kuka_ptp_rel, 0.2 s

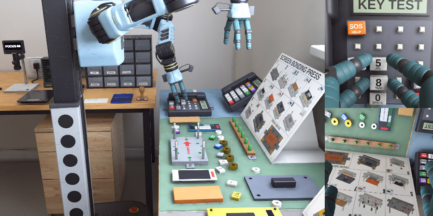R joints 117 41 -102 84 109 -98 -47, 515 -209 329, 0 0 -100, 0 100 0, 112, tips 19 -66 131, 19 66 131, -19 66 131, -19 -66 131. L joints 84 28 -111 124 -127 76 8, 368 47 59, 30 -3 -95, -12 -99 -1, 16, tips 19 17 130, 19 -16 130, -19 -19 131, -19 19 130. Torso joints 715. Base. Camera 110 -1344 501, 12 94 -33, 99 -13 -2

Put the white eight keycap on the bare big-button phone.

R: PTP_REL {A1 -0.01, A2 0.03, A3 -0.01, A4 -0.02, A5 -0.01, A6 0.00, A7 -0.05}
L: PTP_REL {A1 -0.02, A2 0.06, A3 -0.03, A4 -0.19, A5 -0.01, A6 -0.14, A7 -0.19}
